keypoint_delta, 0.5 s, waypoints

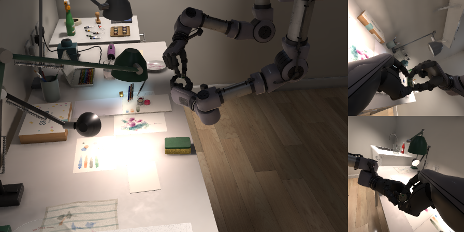R 18 675 1431, 19 87 -45, -64 -24 -73, 12, tips 17 27 124, 22 63 125, 5 45 63, -12 43 55, -28 40 51. L 22 692 1420, 5 -19 98, 99 -10 -7, 10, tips 12 -29 124, 22 -65 125, 5 -44 69, -11 -40 61, -27 -37 56. Base. Camera 870, -1 52 85, 100 1 0

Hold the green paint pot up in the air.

R493495488499505515524510526t504532488i498471486m500500500r500500500l500500500 L460499508568504477591506489t508470488i498528488m500500494r500499496l500499496 B500500500
